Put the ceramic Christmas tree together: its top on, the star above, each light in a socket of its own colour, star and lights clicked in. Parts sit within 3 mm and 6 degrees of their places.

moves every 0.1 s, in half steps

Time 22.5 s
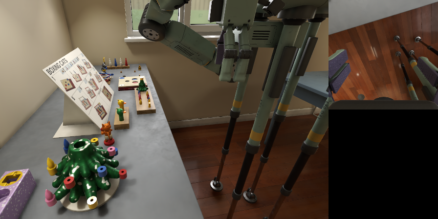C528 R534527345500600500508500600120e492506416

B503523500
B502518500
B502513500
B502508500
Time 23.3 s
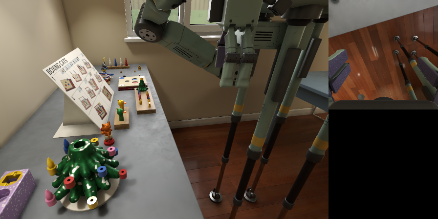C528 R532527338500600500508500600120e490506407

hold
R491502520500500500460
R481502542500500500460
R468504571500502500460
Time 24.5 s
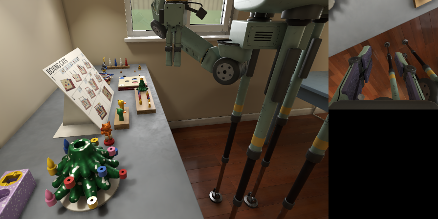C528 R509530392500600500523500597044e499510472

R441506634502516501500e615502631
R442508635502516501500e628496613
R442508635501516498500e627496592
R442510632502516501500e617496569
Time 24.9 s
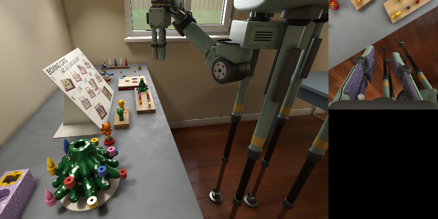C528 R496532423501600499536500593034e524510497

R441514634502516501500e611494551
R443518630502514501500e592496536
R442520632502514501500e577500526
R441526634502516501500e554514523
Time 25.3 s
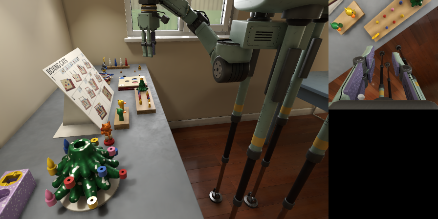C528 R484536451501600499546500589034e544510505

R443534630502516501500e547506514
R444542624502514501500e533508511
R446550623504512502500e516524513
R449562614502508501500e502540517
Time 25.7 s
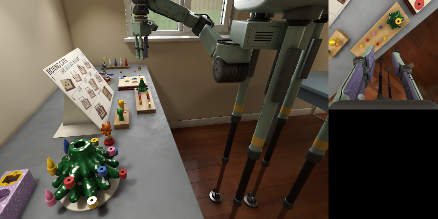C528 R474544474501600499553500585034e551514509

R455570596502504501500e499540515
R466570570e505516507
R475570550504502502500e509508505
R486556526e506510506
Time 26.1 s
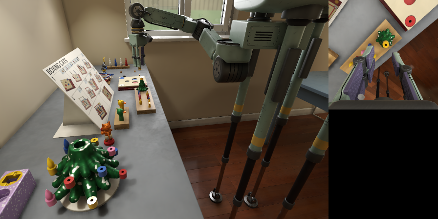C528 R467560491501600500556500583034e552519511

R492544511
R496524503
hold
hold
hold
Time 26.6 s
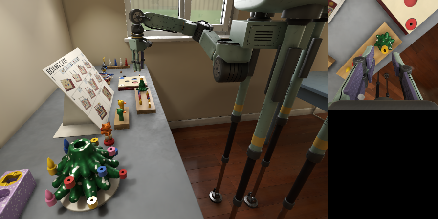C528 R466564491500600500556500583034e552521512

R504510500
R509524500
R509538500
R507544499497502501500
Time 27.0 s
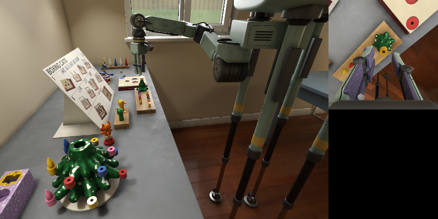C528 R468570491500600500556500583034e554523513

R504542500
R502536501
R500530500
R500524500
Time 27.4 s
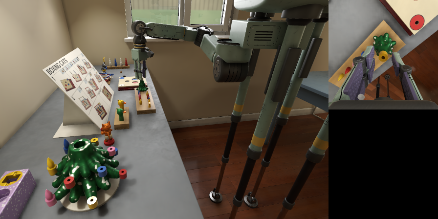C528 R468577492500600499556501583034e555528514

hold
R500504500
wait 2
R500500500500500500466
hold
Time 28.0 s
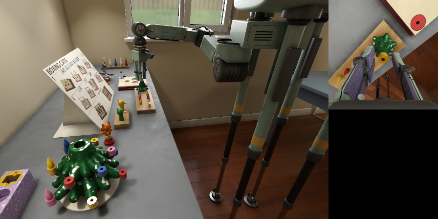C528 R468578492500600499556501583034e555529514

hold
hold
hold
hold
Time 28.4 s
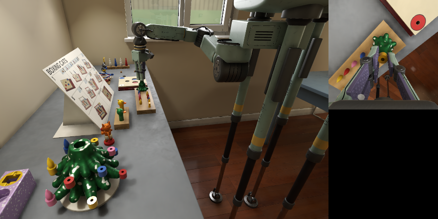C528 R468578492500600499556501583016e555529514

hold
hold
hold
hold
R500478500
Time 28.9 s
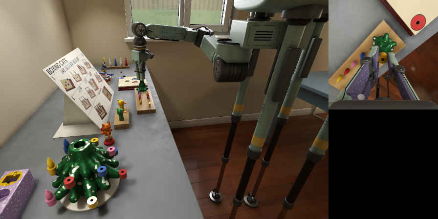C528 R468578492500600499556501583016e555529514

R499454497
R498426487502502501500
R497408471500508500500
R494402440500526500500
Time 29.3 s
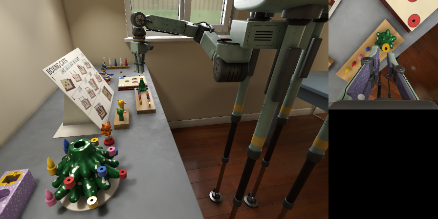C528 R468565489499600500558501581012e554522512

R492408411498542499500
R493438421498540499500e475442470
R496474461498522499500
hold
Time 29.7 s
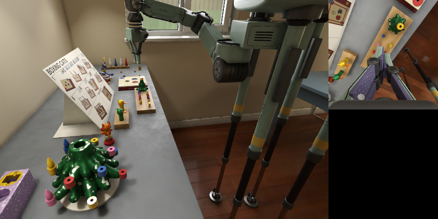C528 R466551475499600499576501565000e549510507

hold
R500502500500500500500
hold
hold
